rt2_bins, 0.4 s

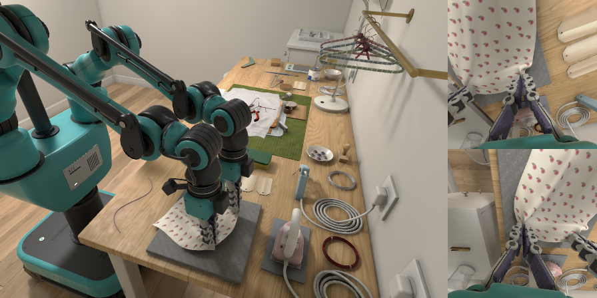R 710 -229 61, 10 -2 -100, 18 98 0, 2. L 732 -106 61, 9 -1 -100, 18 98 1, 3. Camera 830 -563 579, -23 77 -59, 95 31 4

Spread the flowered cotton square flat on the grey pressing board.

0 152 129 119 128 128 142 249 146 126 119 127 127 140 244
